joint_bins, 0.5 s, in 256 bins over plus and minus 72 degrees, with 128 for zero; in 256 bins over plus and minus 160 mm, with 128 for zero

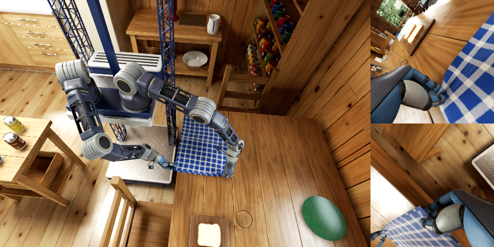R joints -26 109 35 90 -27 -42 127, 391 358 3, 10 99 0, 0 0 -100, 10, tips 13 27 105, 18 46 106, 3 54 105, -11 45 103. L joints 72 95 -14 54 -106 -52 44, 409 659 13, -1 0 -100, -99 10 1, 5, tips 13 -26 105, 18 -44 106, 3 -43 105, -11 -42 102. Torso joints 717. Camera 866 434 1116, -59 -3 -81, -9 100 2

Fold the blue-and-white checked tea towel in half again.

128 128 128 128 128 128 128 0 127 134 128 128 124 127 128 123 128 128 124 127 128 128 128 128 128 128 128 0 133 95 109 126 146 117 129 137 122 128 129 128 128
